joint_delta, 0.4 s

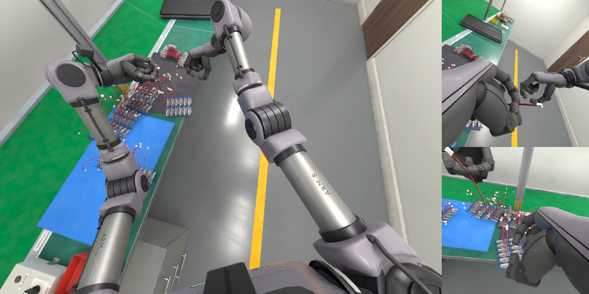R joints 75 -9 37 40 -91 -23, 691 -18 254, -31 32 -90, 67 75 3, 6, tips 16 32 108, 22 61 110, 5 44 74, -11 40 66, -27 37 60. L joints 50 5 91 57 -93 48, 645 100 339, -19 -88 -43, -98 13 15, 0, tips 15 -40 107, 21 -49 109, 5 -45 64, -12 -42 57, -28 -40 52. Torso joints 362. Base. Camera 215 -12 700, 35 -8 -93, -21 -98 0

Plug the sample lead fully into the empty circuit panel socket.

R498500505500498501500t499500500i500500500m500500501r500500500l500500500 L490441523450485505500t500497498i500503498m500500501r500501501l500500500 B511523512
